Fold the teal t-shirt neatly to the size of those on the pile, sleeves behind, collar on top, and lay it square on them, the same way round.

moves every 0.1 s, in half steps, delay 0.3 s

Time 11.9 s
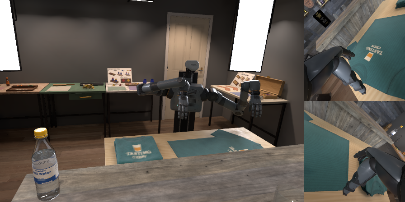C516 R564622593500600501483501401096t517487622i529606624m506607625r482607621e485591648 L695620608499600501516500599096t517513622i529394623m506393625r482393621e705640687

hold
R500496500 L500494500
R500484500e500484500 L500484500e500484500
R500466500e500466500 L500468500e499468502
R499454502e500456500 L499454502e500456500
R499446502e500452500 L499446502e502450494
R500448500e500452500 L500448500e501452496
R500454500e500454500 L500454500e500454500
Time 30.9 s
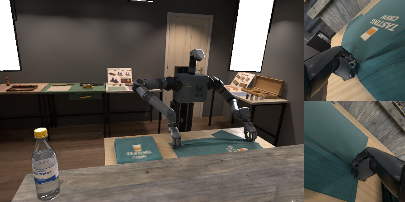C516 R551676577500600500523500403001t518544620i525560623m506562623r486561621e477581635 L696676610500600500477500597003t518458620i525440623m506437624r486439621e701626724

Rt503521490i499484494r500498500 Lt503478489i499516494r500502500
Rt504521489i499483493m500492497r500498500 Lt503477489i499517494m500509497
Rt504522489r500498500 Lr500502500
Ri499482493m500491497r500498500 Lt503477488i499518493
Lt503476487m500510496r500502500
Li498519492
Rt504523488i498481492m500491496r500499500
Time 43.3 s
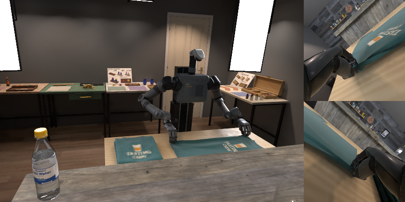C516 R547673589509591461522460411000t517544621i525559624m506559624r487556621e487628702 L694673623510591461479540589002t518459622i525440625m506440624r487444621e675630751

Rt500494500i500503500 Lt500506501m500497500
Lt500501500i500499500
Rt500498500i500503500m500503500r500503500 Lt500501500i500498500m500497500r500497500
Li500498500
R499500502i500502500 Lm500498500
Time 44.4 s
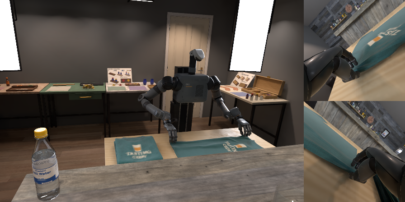C516 R547673589509591461521460411022t517528624i525566625m506566625r486567621e486627702 L694673623510591461479540589022t517473624i525434625m506434625r486434621e675630752

Lt500502500
R499498502m500502500r500502500 L499498502i500498500
hold
Rt500497500i500503500m500503500r500503500 Lt500503500i500498500m500497500r500497500
hold
R500498500t500497500 L500498500t500503500i500497500m500497500r500497500
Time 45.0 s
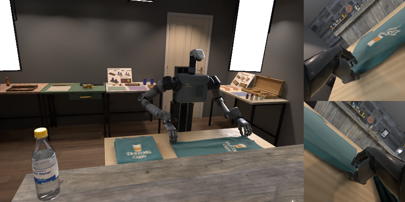C516 R547673589509591461521460411029t516524624i526570625m506570625r485570621e486627702 L694673623510591461479540589029t516476624i526430625m506430625r485430621e675629752

Rt500496500i500503500m500503500r500503500 Lt500504500i500497500m500497500r500497500
R499496502 L501496503i500497500
R501494504t500497500i500503500m500503500r500503500 L501494504t500503500i500497500m500497500r500497500
R500490506502500501500t500498500i500502500m500503500r500502500 L498490506502500501500t500503500i500497500m500497500r500497500
R498484506504500501500t500497500i500502500r500503500 L496486505504500501500
R498482506i500502500m500503500 L496482505t500503500i500497500m500498500r500498500
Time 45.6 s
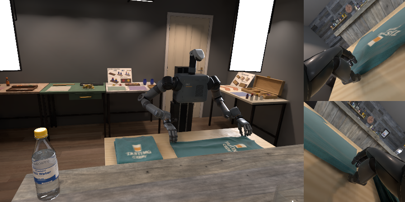C516 R547672590509592461522460411039t516519624i526575625m506575625r485575621e486627703 L694672624510591461479540589040t516481624i526425625m506425625r485425621e675629752

R499480504502500501500t500497500i500502500r500502500 L498480506504500501500i500498500r500498500
R499478504504500501500i500502500m500502500r500502500 L499478504504500501500t501502500i500498500m500498500
R500476500508500501500i500502500 L501476498508500503500
R501476496510500501500t501498500i500502500m500501500r500502500 L501476496509500503500t500502500i500499500r500499500
R501474492511500504500 L503474492512500502500i500499500m500499500r500499500
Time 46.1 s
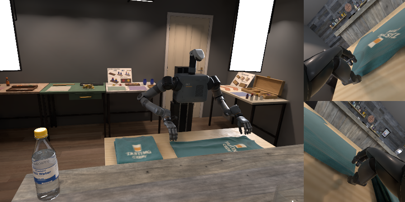C516 R547667591509592463522462410045t516516624i526577625m506578625r485578621e484624702 L694667625509593463479538590046t516484624i526422625m506422625r485422621e679625753

R503472491511500504500i500502500m500502500 L501472492512500502500i500499500m500499500r500498500
R503470491512500502500t500499500i500501500m500501500r500501500 L499470489511500504500t500501500i500499500
R504468489512500502500t500499500i500501500m500502500r500501500e479486451 L500470487511500504500t500501500i500498500m500499500
R505466485512500502500i500501500e471472437 L503468486512500502500m500499500
R503470484509500503500r500501500e472468440 L503470486510500501500t500501500i500499500
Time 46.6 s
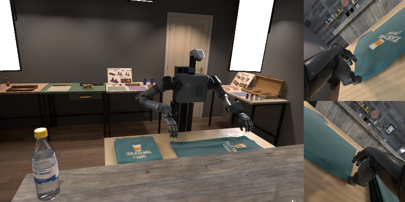C516 R547661590507596472523471407050t517514624i527580625m506580625r484580621e480623693 L694661624507596472478528593049t517486624i527421625m506420625r484420621e690619749

R501482490e484480465 L503482492
Re495494490 L501494498
L499498502
hold
R501500496t500499500r500501500 L501500496t500501500m500499500r500499500
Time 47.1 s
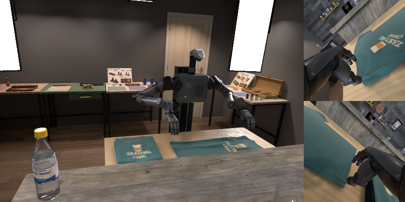C516 R548654587505598480523479405051t517513624i527581625m506581625r484581621e475617682 L695654621505598480477521595051t517487624i527419625m506419625r484419621e697616744

R504502482503500499500 L504500482502500501500
R507502468504500499500t500498500i500502500m500501500r500502500 L507502468504500501500t500502500i500499500m500498500r500498500
R511502455504500501500r500501500 L509504455504500501500
R514502446506500502500t500498500i500502500m500502500r500502500 L510502444506500502500t500502500i500497500m500498500r500498500
R517502438506500502500t500498500 L511502436506500502500i500498500
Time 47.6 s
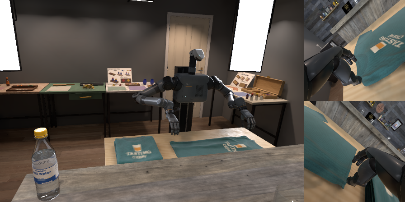C516 R548654584505598481523481405052t517512624i527581625m506581625r484582621e475618678 L695654618505598481477520595053t516488624i527419625m506418625r484418621e700616740

R516504436506500502500t500497500i500502500m500503500r500502500e509492418 L512504432506500502500t500502500i500497500m500498500r500498500
R516506436506500500500t500498500 L514506433506500500500r500498500
R515506437506500500500t500497500i500503500m500503500r500502500 L514506435506500500500t500503500i500498500m500497500r500497500
R516506440506500502500t500498500r500502500 L510506438506500502500m500498500
R514506441506500502500t500497500i500503500m500502500r500503500 L510506440506500502500t500503500i500498500m500497500r500497500
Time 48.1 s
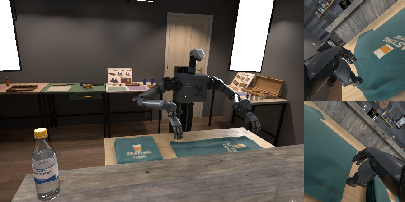C516 R552655570503599486523486404058t517510624i527584625m506584625r484584621e478619657 L698655603503599486477514596058t516490624i527416625m506416625r484416621e708619720

R513508443506500500500t500498500 L512508441506500502500
R514510446506500500500m500502500r500502500e527498450 L512510441506500502500i500498500
R515512448504500501500m500501500e523488451 L510512444504500501500
R513514449502500501500t500499500i500501500m500501500r500501500e522486455 L510512446502500501500t501501500m500499500r500499500
R510516451502500501500 L512516447502500501500i500499500
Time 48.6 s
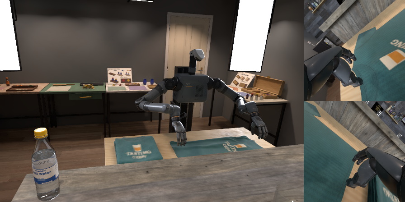C516 R556658554502600493524493403064t517506624i527587625m506587625r484587621e486620642 L701658586502600493477507597064t516493624i527414625m506413625r484413621e709620701

R512520453502500501500t500499500i500501500m500501500r500501500 L512520447502500501500t500501500i500499500m500499500
R513524456502500501500t500499500e527496465 L509524450502500501500t500501500i500499500
R511526455502500501500t500499500i500501500m500501500r500501500e526488462 L510526451502500501500t500501500i500499500m500499500r500499500
R508526456502500501500t500499500 L510528453502500501500t500501500i500499500
R510528459503500499500t500499500i500501500m500501500r500501500 L509528455502500501500t500501500i500499500m500499500r500499500
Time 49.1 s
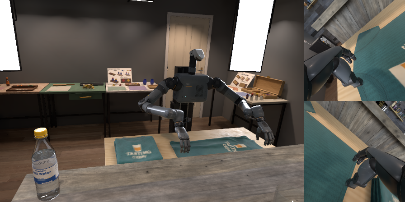C516 R559662540501600496524496403066t517506624i527588625m506588625r484588621e493618630 L704662572501600496477504597066t517494624i527412625m506412625r484412621e706622686

R510528465503500499500t500499500e529496472 L507528460502500501500t500501500i500499500
R508524469502500501500e522488474 L507524467502500501500
R504520476e517492480 L506520475
R505514487e515500488 L504514482
R502508494500500500500e508502496 L501506492500498500500
